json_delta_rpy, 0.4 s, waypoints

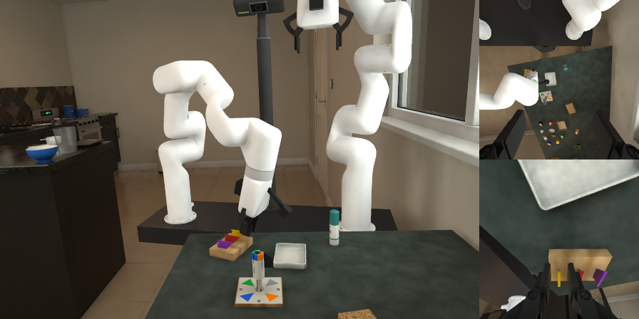R 361 34 66, -5 -24 -97, 97 -23 1, 24. L 281 220 531, 0 0 -100, 0 100 0, 89. Camera 1224 276 454, -94 -28 -22, -27 96 -6

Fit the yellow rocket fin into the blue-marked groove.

{"right": {"position": {"x": 0.1, "y": -0.8, "z": -10.4}, "rotation": {"roll": 0.2, "pitch": 0.3, "yaw": 0.0}, "grip": 0.28}}
